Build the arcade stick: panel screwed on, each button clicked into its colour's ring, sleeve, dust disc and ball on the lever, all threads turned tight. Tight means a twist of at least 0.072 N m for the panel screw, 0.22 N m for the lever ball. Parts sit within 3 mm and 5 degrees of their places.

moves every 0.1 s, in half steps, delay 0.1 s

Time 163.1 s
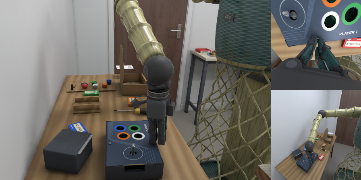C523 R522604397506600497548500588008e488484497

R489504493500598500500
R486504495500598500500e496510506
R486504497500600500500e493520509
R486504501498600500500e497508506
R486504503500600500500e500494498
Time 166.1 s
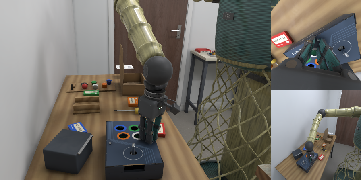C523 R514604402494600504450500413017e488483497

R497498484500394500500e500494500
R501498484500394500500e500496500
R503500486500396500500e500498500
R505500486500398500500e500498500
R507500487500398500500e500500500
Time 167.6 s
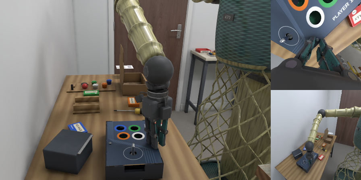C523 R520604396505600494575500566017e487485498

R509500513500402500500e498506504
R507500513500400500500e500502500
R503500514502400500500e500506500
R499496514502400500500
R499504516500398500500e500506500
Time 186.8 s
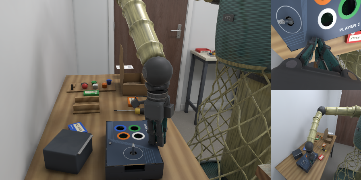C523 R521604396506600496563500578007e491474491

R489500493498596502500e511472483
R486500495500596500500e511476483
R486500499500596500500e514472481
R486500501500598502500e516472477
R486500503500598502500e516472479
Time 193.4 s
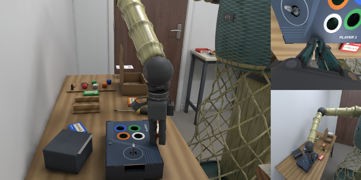C523 R522604397507600497536500593008e490477493

R491502489500598502500e507480489
R489502491500598502500e509476485
R489502493500596502500e509476487
R486502497500596500500e509478487
R486502499500596500500e511476483
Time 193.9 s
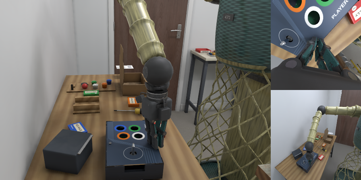C523 R519604395502600493596500529008e492472489

R486502503500598502500e514474479
R486502505500598502500e514474481
R487502507500598502500e514476481
R489500509500600502500e514478481
R489502511500602500500
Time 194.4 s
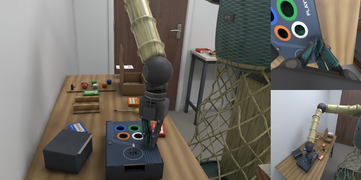C523 R515604395496600494582500442008e495465485

R491502513500602500500e516476481
R495500516500604502500e516480479
R497500516502602502500
R499502516500602500500
R501500516500604500500e516482481
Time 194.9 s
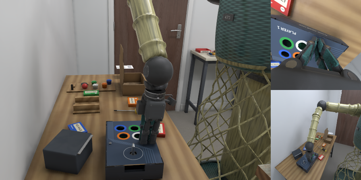C523 R514604399493600500501500400008e500459480

R503500514502602500500e513486485
R507500515502602500500e516486481
R507500511500580502500e513486485
R506500504500540502500e509490491
hold
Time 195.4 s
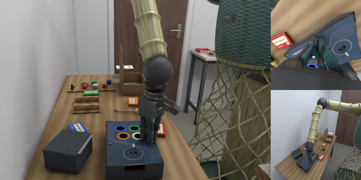C523 R515604402494600505427499432008e503456476

hold
R500500500500500500513
hold
hold
hold
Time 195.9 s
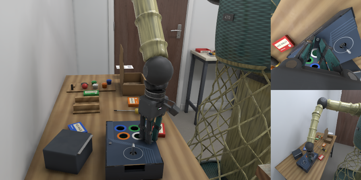C523 R515604402495600505426499433020e503456476

R500498502502498500532
R501480510504486502500
R502462520506468504500
R503462540511440509500e507454511
R503474556517414511500e512456505
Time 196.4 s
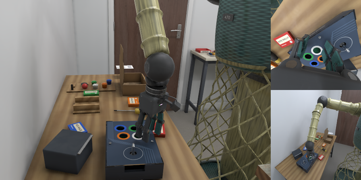C523 R515599405491599507438500421052e504449478

R503482564521402514500e520452496
R503484564523400514500e527450490
R504488567527402512500e523460492
R504492569531404513500e503482506
R504496569535406513500e491498515
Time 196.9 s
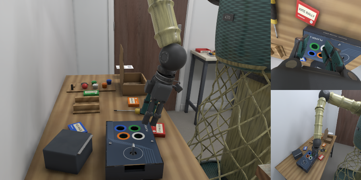C523 R516595423470595509523517404052e508438478

R502498568539408513500e497500506
R502498566543410514500e496504504
R505498565547412512500e492514503
R506498567553414513500e494514497
R504500569555416513500e501516490
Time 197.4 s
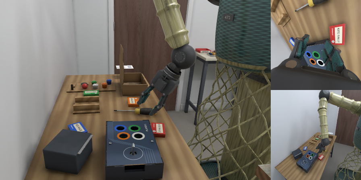C523 R516594441450586510580550466052e506440480

R504502567559418513500e497524490
R506504567563420511500e488536497
R505508565565424512500e484546499
R502514566569426512500e484556495
R503518564571430512500e487560489
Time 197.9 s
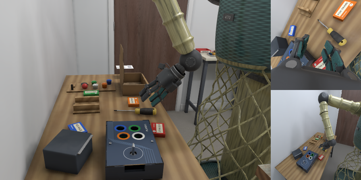C523 R517595460433573511565551557052e503449479

R505520561573432512500e482576496
R507526557569438512500e482584498
R504532550561448511500e493578487
R501538532540466507500e495570492
R503540514520482504500e499558492
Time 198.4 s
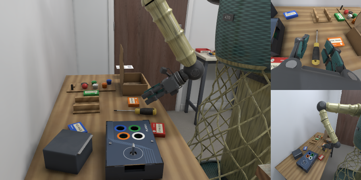C523 R518602475420559509514505599052e500469477

R502528504e501534494
Re502512496
hold
R502500502500500500500
R500500500
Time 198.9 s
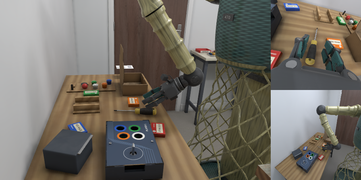C523 R518607476418557508510500600052e500473476

hold
hold
hold
R494516499500500500492
R488532497e498526500
